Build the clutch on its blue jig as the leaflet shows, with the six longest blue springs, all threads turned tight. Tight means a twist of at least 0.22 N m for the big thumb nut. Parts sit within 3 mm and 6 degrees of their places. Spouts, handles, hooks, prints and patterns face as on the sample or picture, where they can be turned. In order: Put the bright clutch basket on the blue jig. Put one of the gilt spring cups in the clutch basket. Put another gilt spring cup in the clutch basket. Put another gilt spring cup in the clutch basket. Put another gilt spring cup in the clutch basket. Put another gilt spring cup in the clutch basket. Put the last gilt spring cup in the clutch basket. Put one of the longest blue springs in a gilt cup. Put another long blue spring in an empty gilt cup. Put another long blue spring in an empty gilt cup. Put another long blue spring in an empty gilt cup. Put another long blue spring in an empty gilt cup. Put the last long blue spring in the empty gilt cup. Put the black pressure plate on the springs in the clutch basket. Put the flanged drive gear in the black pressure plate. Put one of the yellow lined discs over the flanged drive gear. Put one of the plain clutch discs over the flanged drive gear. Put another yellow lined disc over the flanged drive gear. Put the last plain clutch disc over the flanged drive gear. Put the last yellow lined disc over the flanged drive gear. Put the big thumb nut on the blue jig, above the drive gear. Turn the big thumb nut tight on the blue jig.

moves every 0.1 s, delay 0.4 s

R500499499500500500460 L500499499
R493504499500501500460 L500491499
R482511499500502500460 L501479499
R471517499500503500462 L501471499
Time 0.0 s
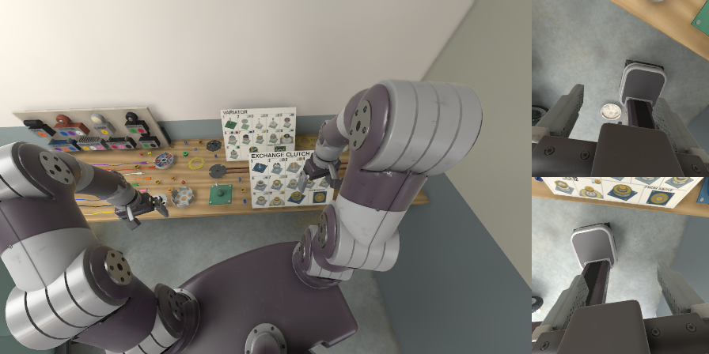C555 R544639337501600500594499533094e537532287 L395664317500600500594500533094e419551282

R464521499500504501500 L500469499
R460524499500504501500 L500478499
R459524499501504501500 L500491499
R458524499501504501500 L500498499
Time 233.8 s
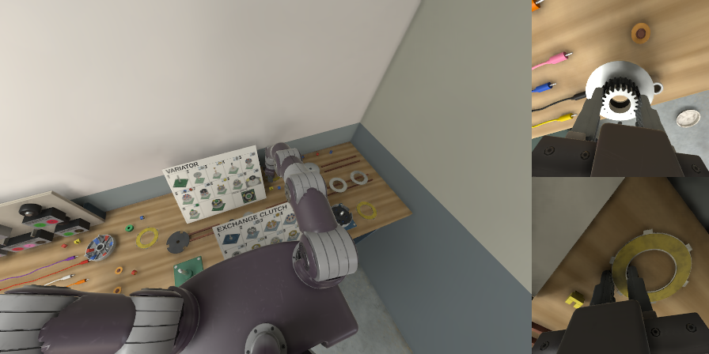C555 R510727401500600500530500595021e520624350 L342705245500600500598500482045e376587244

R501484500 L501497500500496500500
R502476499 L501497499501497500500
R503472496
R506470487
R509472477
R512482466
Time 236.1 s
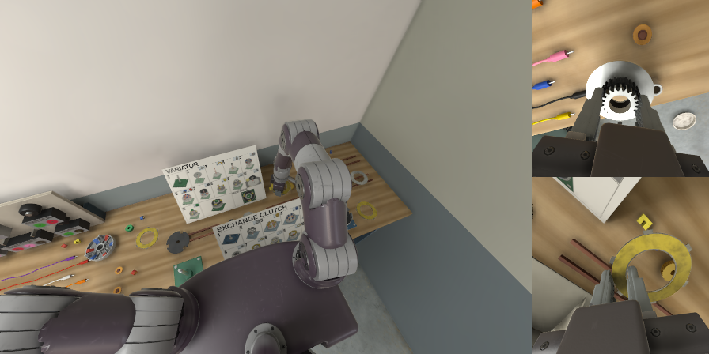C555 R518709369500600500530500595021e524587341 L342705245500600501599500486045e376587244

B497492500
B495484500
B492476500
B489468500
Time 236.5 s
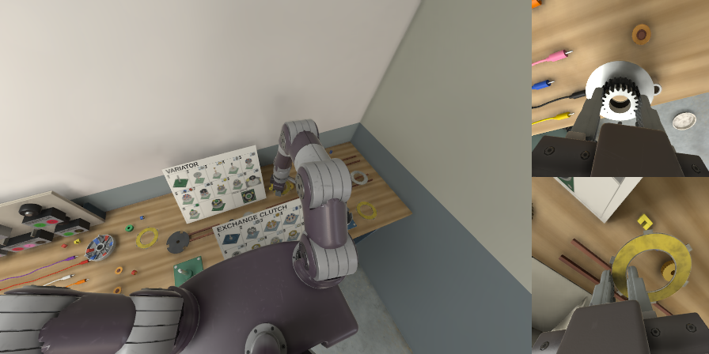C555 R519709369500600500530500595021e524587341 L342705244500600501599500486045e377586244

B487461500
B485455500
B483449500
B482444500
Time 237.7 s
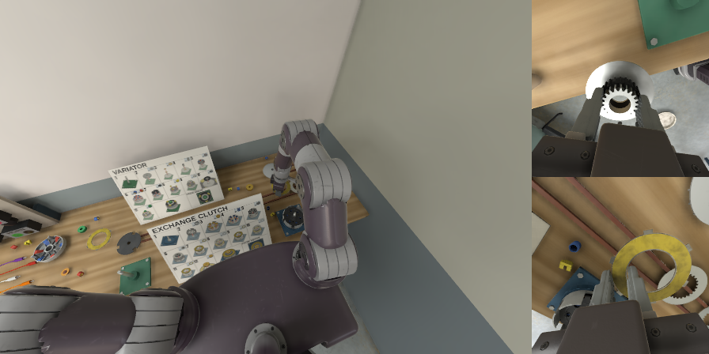C555 R519709369500600500530500595021e520587341 L342705244500600501599500486045e372586244

B482447500
B484452500
B486458500
B489466500
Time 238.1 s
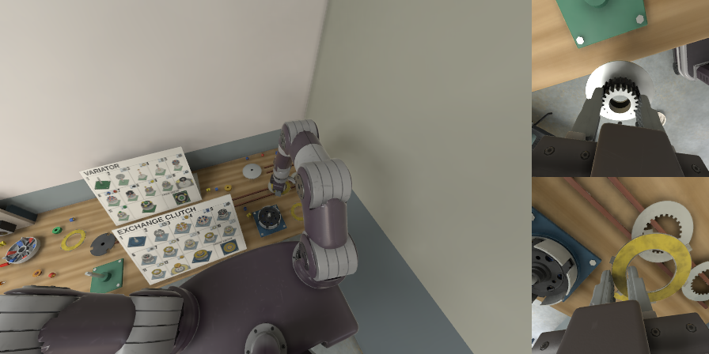C555 R518709369500600500530500595021e520587341 L341705244500600501599500486045e372587244

B491473500
B494481500
B496490500
hold
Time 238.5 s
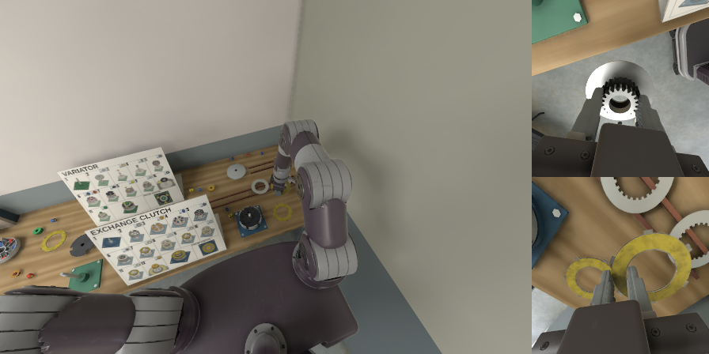C555 R518709369499600500530500595021e520587341 L341704244500600501599500486045e373587244

hold
hold
hold
hold
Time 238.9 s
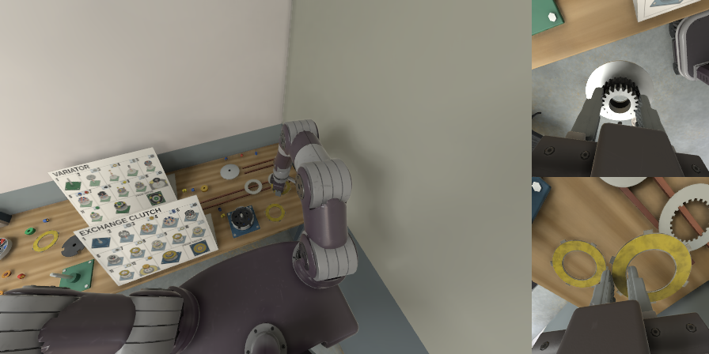C555 R518709369500600500530500595021e523587341 L341704244500600501599500486045e375587244

hold
hold
hold
L501482499
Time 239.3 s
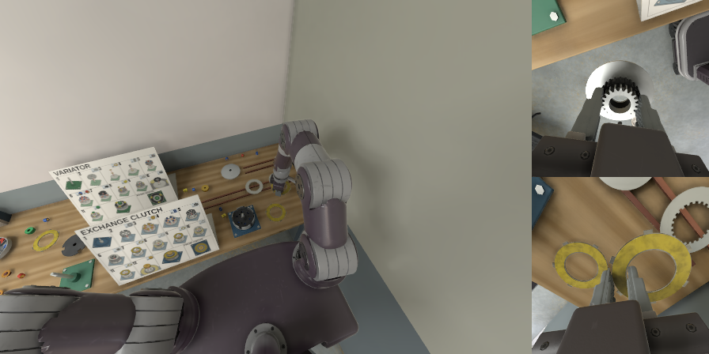C555 R519709369500600500530500595021e524587341 L342705244500600501599500486045e377587244

L501464499
L502452500
L502446500
L502443500
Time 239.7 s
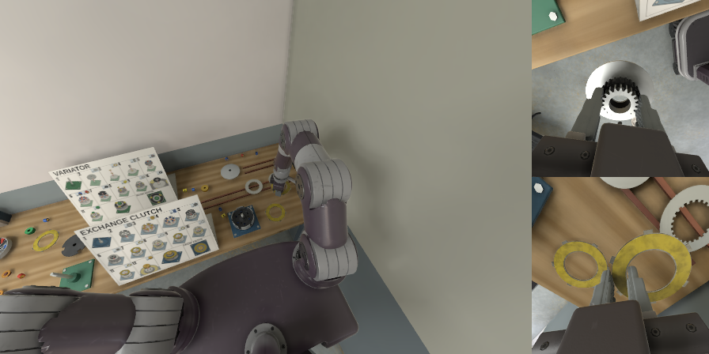C555 R518709369500600500530500595021e524587341 L342704244500600501599500486045e376587244

L504443502500499500500
L511447507
L520451513
L531461520
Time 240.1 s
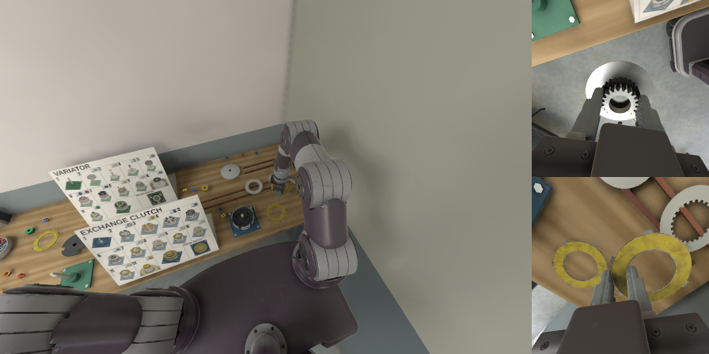C555 R518709369500600500530500595021e524587341 L342680244499600501599501486045e385567244

L539472526
L543485530500500499500
L545493531
L546497532500499499500
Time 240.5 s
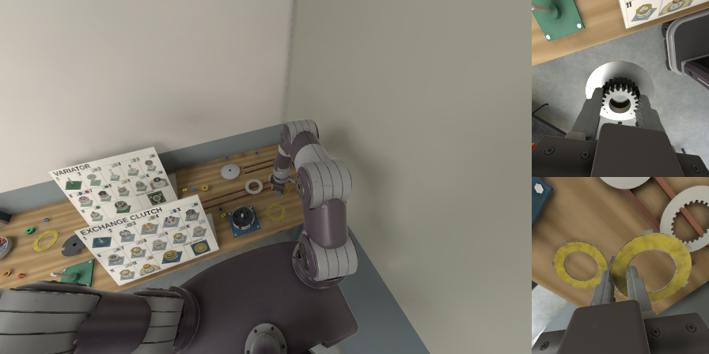C555 R518709369500600500530500595021e524587341 L350660250499600500599501487045e399552247

L546498531
L547498531
L546498531
L546499531
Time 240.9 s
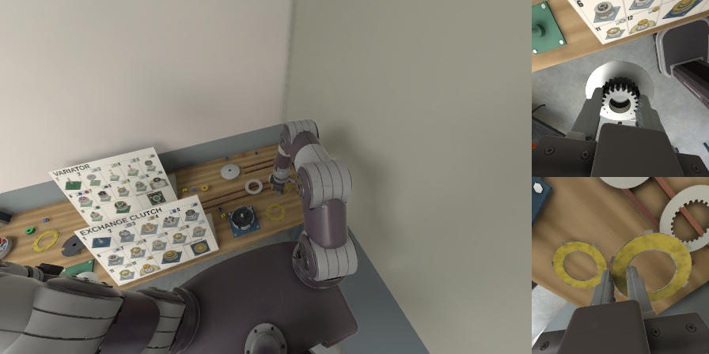C555 R518709369500600500530500595021e523587341 L368656264499600500599501487045e411545252

L546499531500500499500
L545499531
L546499532
L546498531501499499500
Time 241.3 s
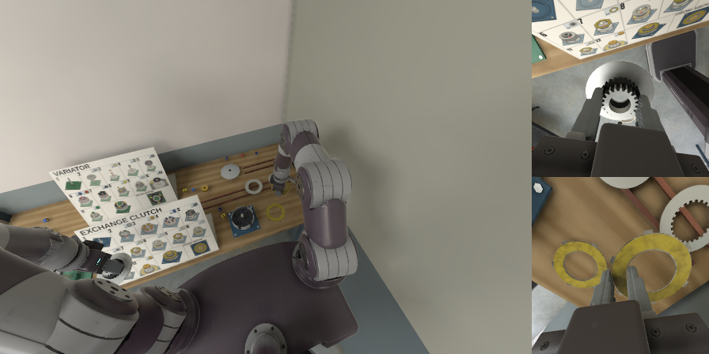C555 R518709369500600500530500595021e523587341 L388656278499600499599501487045e422542257

L545498531
L546499531
L546499532
L545498531
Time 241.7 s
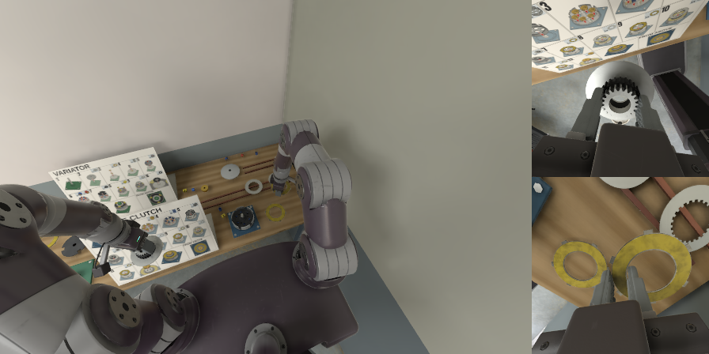C555 R518709369500600500530500595021e523587341 L405656290499600499599501488045e429541261

L546498531
L546499532
L545499532500499500500
L545498532
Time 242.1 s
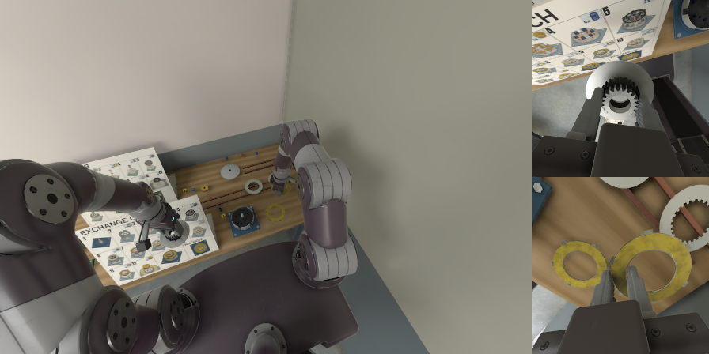C555 R518709369500600500530500595021e523587341 L424656305499600499599501488045e437541267

L545499531501500499500
L545502531
L545506531
L540517528
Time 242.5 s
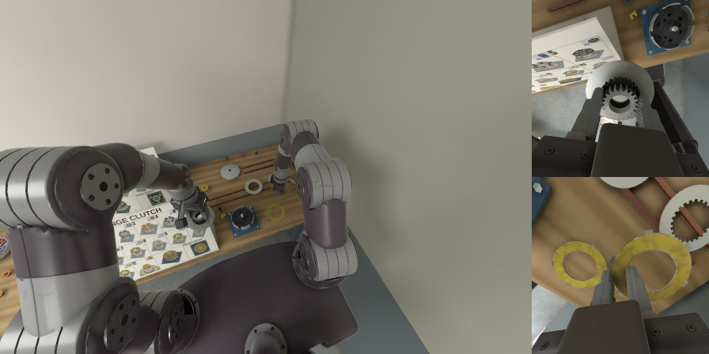C555 R518709369500600500530500595021e523587341 L446656320498600499599502489045e447544278

L534529524501499499500
L524540516
L515547509
L507551503
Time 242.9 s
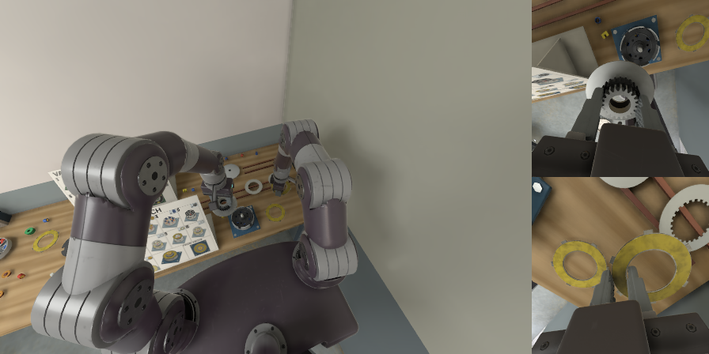C555 R518709369500600500530500595021e523587341 L463659333499600499599501489045e454549285

L502552499
L500546498
L500538498
L500521498
